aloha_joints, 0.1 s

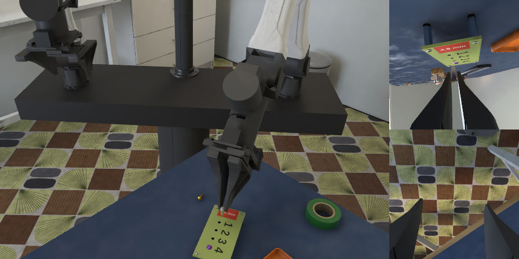R joints 20 -4 104 78 89 20, 261 -209 197, 3 2 -100, 1 100 2, 75. L joints 22 20 124 -18 92 -2, 498 129 62, 75 -27 -60, 37 93 5, 8. Camera 940 110 525, -82 -7 -57, -8 100 0
[0.389, 0.347, 2.173, -0.306, 1.607, -0.034, 0.11, 0.345, -0.074, 1.809, 1.370, 1.558, 0.351, 1.00]

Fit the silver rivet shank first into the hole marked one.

[0.389, 0.347, 2.173, -0.314, 1.611, -0.038, 0.07, 0.345, -0.074, 1.809, 1.370, 1.558, 0.351, 1.00]
